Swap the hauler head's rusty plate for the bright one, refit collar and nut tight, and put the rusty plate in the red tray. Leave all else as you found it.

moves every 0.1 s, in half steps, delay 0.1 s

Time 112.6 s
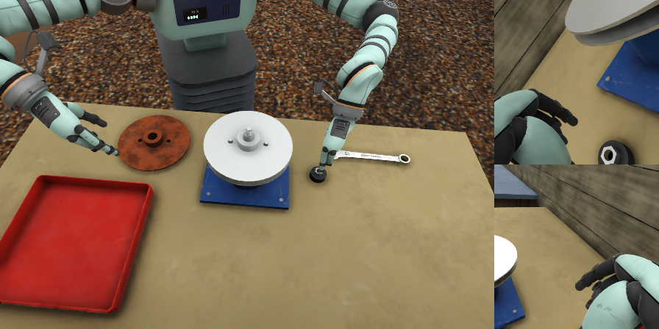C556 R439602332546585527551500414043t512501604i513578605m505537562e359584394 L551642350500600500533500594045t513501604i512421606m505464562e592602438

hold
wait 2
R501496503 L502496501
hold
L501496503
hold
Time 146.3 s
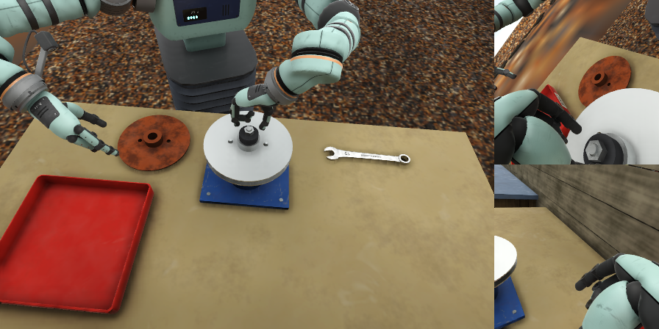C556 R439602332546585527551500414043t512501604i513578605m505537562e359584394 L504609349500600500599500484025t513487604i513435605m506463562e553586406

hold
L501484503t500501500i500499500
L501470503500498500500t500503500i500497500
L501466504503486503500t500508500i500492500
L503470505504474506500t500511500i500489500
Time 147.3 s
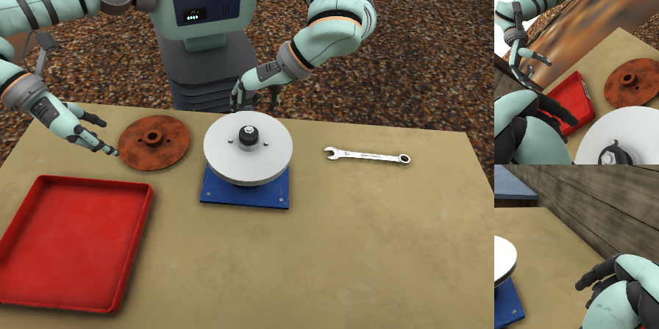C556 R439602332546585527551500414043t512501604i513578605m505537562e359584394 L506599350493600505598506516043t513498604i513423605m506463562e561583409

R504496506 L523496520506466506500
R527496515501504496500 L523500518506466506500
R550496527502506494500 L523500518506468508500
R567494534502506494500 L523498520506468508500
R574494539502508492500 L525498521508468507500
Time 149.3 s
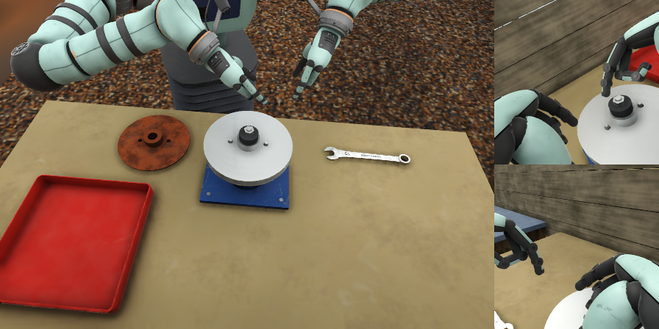C556 R512600367570569519528499404043t512501604i513578605m505537562e405592368 L529600369461592497506506600043t513499604i512423605m506463562e598579447

R537496521502508492500 L519498519506468506500
R528498518502508492500 L518496521506468506500
R522498516502506492500 L517496520506468506500
R511496510 L509498511503480503500
hold
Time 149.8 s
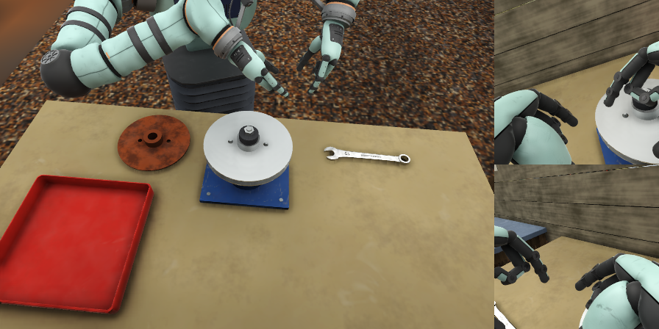C556 R520600371575564517522500402043t512501604i513578605m505537562e414594367 L534600373457590490479500598043t513499604i512423605m506463562e600575453

hold
R497498501
hold
hold
L495496503
L493496502
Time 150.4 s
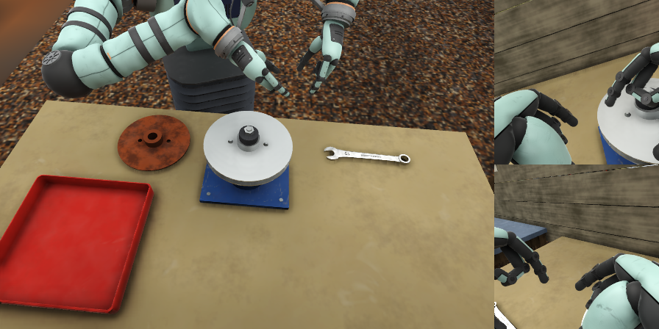C556 R520600370575564517522500402043t512501604i513578605m505537562e414594367 L534600373457590490479500598043t513499604i512423605m506463562e600575453

R496496501
hold
hold
hold
B499498499
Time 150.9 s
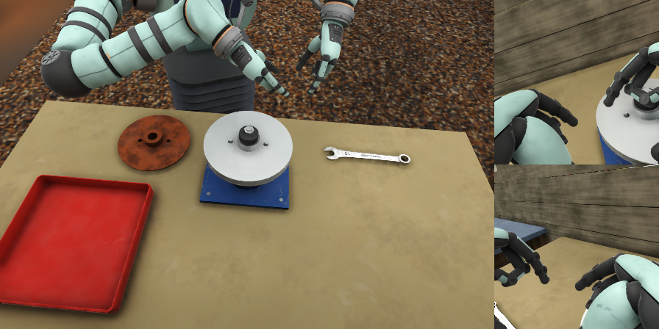C556 R520600370575564517522500402043t512501604i513578605m505537562e413594367 L534600373457590490479500598043t513499604i512423605m506463562e600575452

B498490496
B495478491
B492466487
L484494499501500498500 B489456483
B487448479
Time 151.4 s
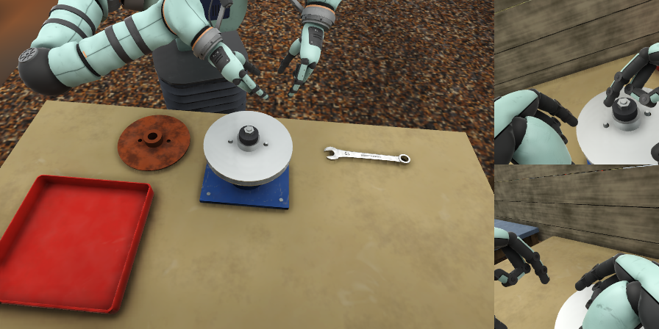C556 R501600367575564514518500402043t512501604i513578605m505537562e394594368 L516600370457590492483500598043t513499604i512423605m506463562e584575446

B485442477
B484439476
B484439476
B485441476
B487447478
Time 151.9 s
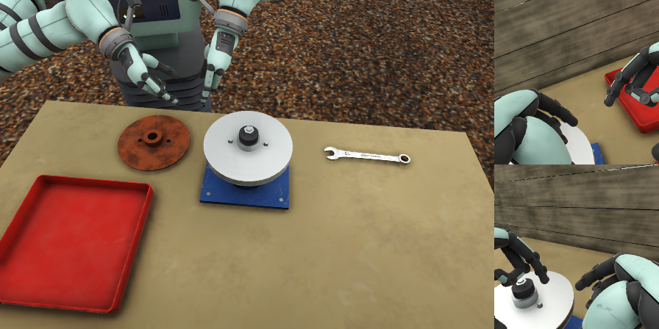C556 R456600363576564507509500400043t512501604i513578605m505537562e351594373 L471600364457590496491500600043t513499604i512423605m506463562e547575435

R502498502 B488454482
L506498503 B490463486
B494474490
B497486494
hold
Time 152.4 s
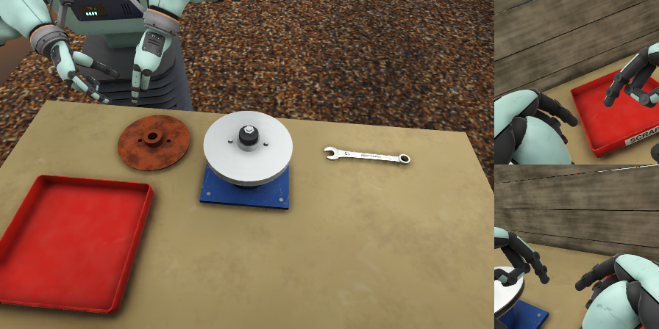C556 R432600363577564503505500400043t512501604i513578605m505537562e329594378 L446599364457590498496500600043t513499604i512423605m506463562e527575430

hold
hold
hold
hold
hold
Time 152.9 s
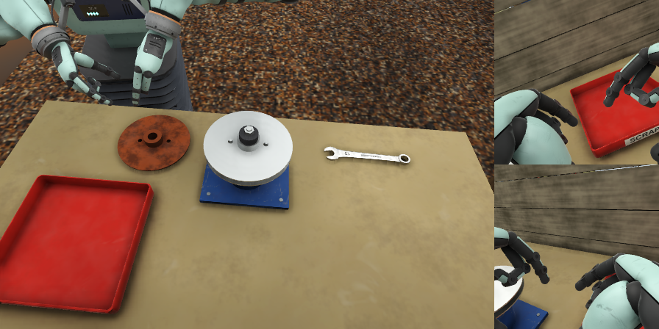C556 R433600363576564503504500400043t512501604i513578605m505537562e327594378 L447600363456590498496500600043t513499604i512423605m506463562e526575429

hold
hold
R501522510 L499522510
R498548518 L496548518
R497566522 L493566523
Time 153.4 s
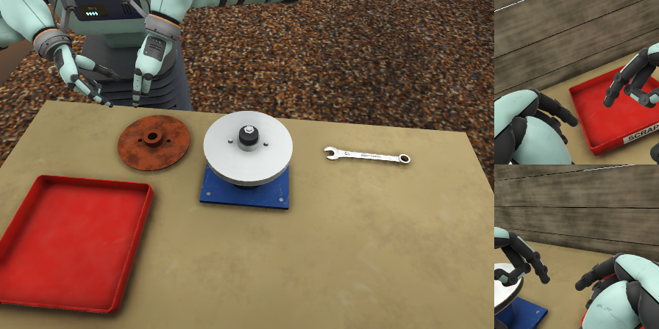C556 R433604364576564503504500400043t512501604i513578605m505537562e327596378 L447604364456590498496500600043t513499604i512423605m506463562e526576430

R499578524 L492578525
R498586528 L492584527
R498586528 L492586527
R498584528e495560523 L492584527
R498582528e494554525 L492582527
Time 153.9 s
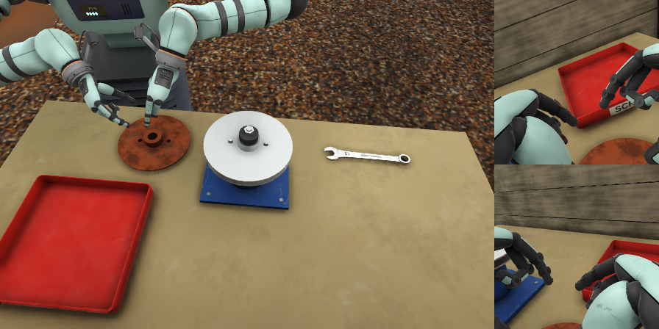C556 R433629371577564503504500400043t512501604i513578605m505537562e326616384 L445629372456590498496500600043t513499604i512423605m506463562e529589433

R499572524e496550526 L492572525
R498556518500502500500e497538522 L495554520
R499530510 L496530512
hold
R498498502 L500498502500500500500
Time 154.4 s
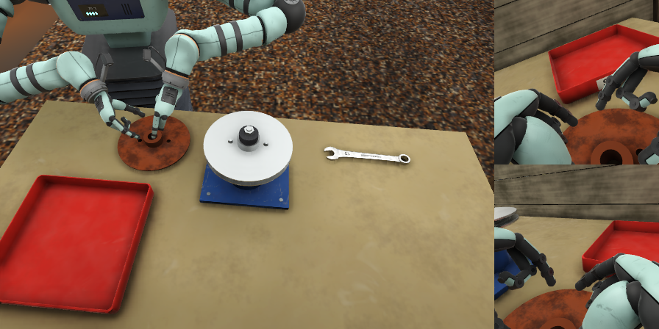C556 R433642375577564503504500400043t512501604i513578605m505537562e325625389 L444641376456590498496500600043t513499604i512423605m506463562e529597434

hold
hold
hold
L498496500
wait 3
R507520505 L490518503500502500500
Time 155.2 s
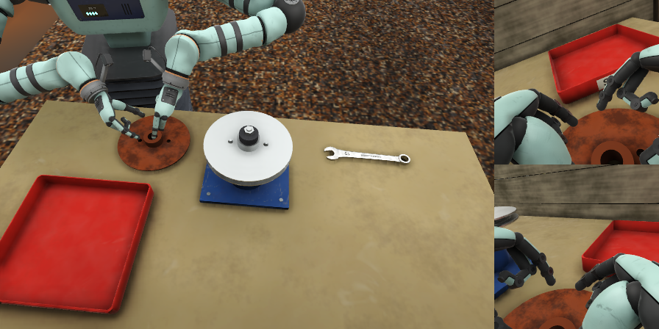C556 R433642375577564503504500400043t512501604i513578605m505537562e325625389 L444641375456590498496500600043t513499604i512423605m506463562e529597434

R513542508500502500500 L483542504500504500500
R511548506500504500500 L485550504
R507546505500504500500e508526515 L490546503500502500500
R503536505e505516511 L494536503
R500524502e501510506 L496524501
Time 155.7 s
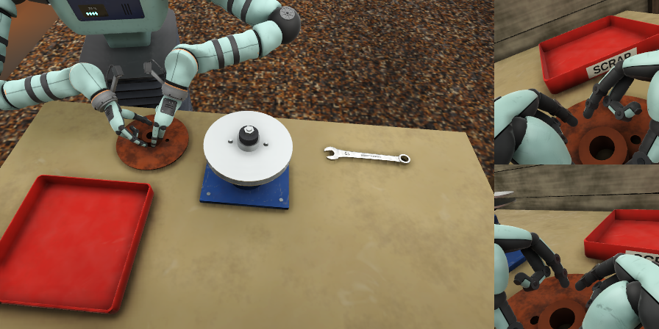C556 R435653376577564501501500400044t513501604i513578605m505537562e328632393 L441653376456590500499500600043t513499604i512423605m506463562e526607434

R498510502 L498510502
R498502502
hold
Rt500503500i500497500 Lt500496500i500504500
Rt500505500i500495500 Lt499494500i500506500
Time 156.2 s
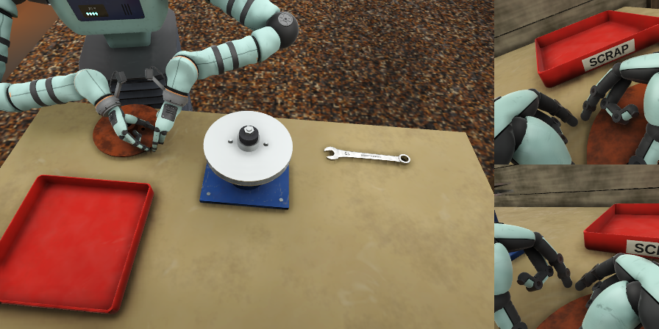C556 R435656376577564501501500400043t513501604i513578605m505537562e328633393 L441655376456590500499500600043t513499604i512423605m506463562e526608434

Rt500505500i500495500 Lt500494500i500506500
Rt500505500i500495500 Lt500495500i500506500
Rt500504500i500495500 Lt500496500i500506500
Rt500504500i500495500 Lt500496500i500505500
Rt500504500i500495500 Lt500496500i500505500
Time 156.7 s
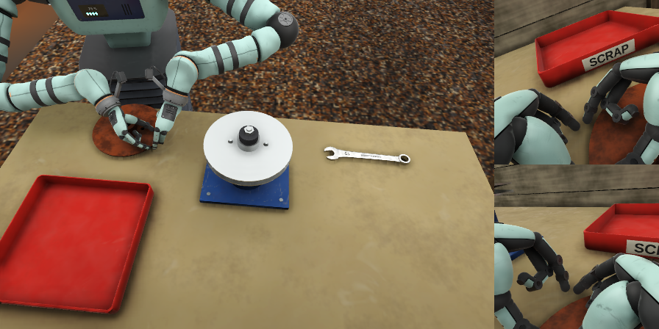C556 R435656376577564501501500400033t513508604i513570605m505537562e328633393 L441655376456590500499500600031t513491604i513432605m506463562e526608434

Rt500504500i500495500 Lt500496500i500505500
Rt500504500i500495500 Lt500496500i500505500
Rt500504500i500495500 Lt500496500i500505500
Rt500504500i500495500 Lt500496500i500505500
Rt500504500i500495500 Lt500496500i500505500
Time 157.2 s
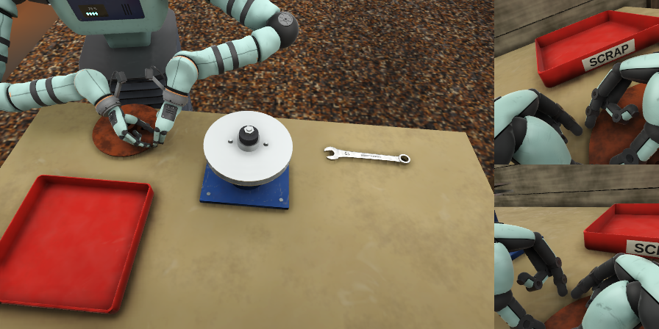C556 R435656376577564501501500400024t513513604i513563605m505537562e328633393 L441655376456590500499500600022t513486604i513439605m506463562e526608434

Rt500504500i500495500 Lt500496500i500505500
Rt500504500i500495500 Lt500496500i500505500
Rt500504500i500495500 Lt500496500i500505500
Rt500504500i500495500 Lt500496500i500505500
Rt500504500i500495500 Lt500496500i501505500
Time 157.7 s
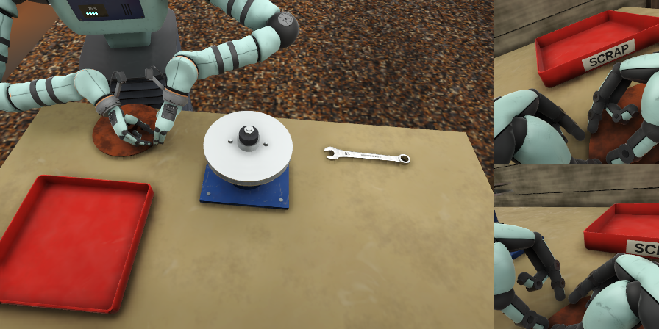C556 R435656376577564501501500400015t513518604i513556605m505537562e328633393 L441655376456590500499500600013t513481604i513446605m506463562e526608434

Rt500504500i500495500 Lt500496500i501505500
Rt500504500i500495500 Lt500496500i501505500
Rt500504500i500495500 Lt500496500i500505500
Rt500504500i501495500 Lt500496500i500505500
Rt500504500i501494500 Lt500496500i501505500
